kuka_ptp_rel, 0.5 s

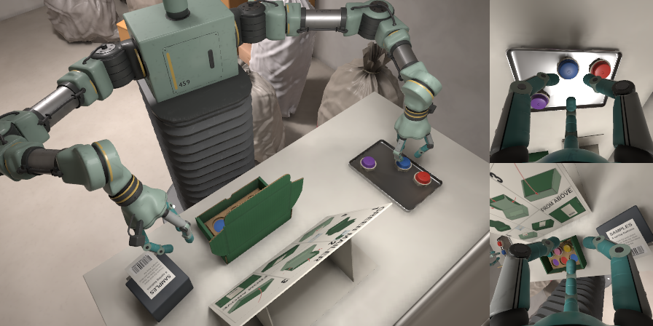R joints 101 54 -86 101 -108 86 -20, 562 -230 251, 33 33 -88, -64 -60 -47, 42, tips 0 -29 147, 25 15 147, -25 14 147. L joints 93 65 -102 84 -120 90 37, 525 494 81, 12 6 -99, 72 68 13, 43, tips 0 29 147, 26 -15 146, -25 -15 147. Torso joints 354. Base. Camera 960 -227 937, -58 24 -78, 44 89 -5

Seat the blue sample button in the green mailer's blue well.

R: PTP_REL {A1 -0.03, A2 -0.06, A3 0.25, A4 -0.07, A5 -0.10, A6 0.30, A7 -0.09}
L: PTP_REL {A1 0.44, A2 -0.06, A3 -0.78, A4 -0.27, A5 0.50, A6 -0.47, A7 -0.05}
SET_torso({t1 -1.1})
